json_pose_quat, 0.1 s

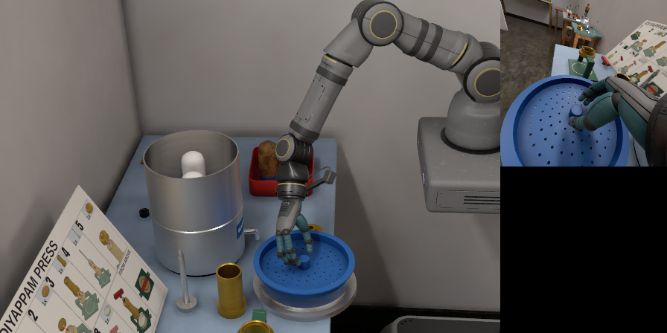R 428 282 822, -38 24 -90, 53 85 0, 34, tips 13 16 104, 18 62 105, 4 64 105. Base. Camera 348 1476 1780, 13 -84 -53, -99 -12 -5
{"arm": {"position": [0.428, 0.282, 0.822], "rotation": [0.220, -0.271, -0.935, -0.064], "gripper": 0.034, "thumb": [0.013, 0.016, 0.104], "index": [0.018, 0.062, 0.105], "middle": [0.004, 0.064, 0.105]}, "base": [0.000, 0.000, 0.000]}

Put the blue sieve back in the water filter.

{"arm": {"position": [0.426, 0.284, 0.809], "rotation": [0.219, -0.271, -0.935, -0.064], "gripper": 0.031, "thumb": [0.013, 0.017, 0.105], "index": [0.018, 0.061, 0.105], "middle": [0.004, 0.063, 0.105]}}
